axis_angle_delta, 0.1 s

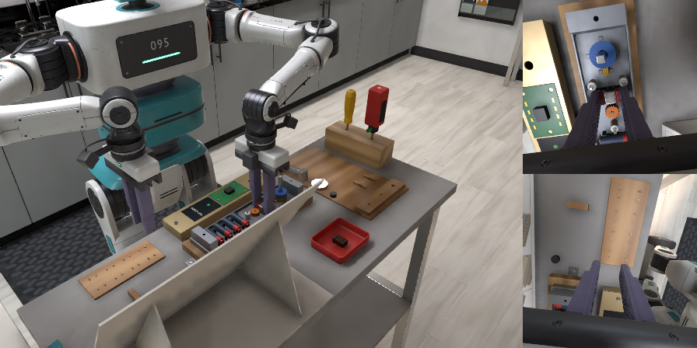R 381 -217 108, 0 0 -100, -100 -8 0, 30. L 436 61 40, 0 0 -100, 100 7 0, 29. Base. Camera 1088 -489 696, -64 53 -55, 65 76 -2

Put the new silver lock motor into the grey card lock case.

right position: 0.0 0.0 0.0; rotation: 0.68 -0.73 -0.04 0.1
left position: 0.0 0.0 0.1; gripper: 3.9
base: 0.0 0.0 0.0
